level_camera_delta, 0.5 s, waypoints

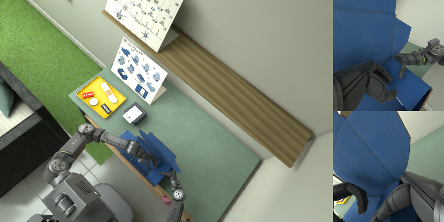R 163 1441 291, -81 23 54, 57 15 81, 81, tips 16 -12 102, 18 89 104, 3 90 105, -11 90 102, -22 81 88. L 91 1415 281, 21 74 -64, -88 -15 -46, 21, tips 13 -21 104, 17 -54 105, 3 -55 105, -11 -57 102, -23 -59 92. Base. Camera 1505, 11 90 42, 99 -12 0

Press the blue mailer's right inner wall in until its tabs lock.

R498503500501500500491t494506501i501500500m500500500r500500500l500496501 L516532493506501488501t499499500i500497501m500499499r500500500l500500500 B500500500
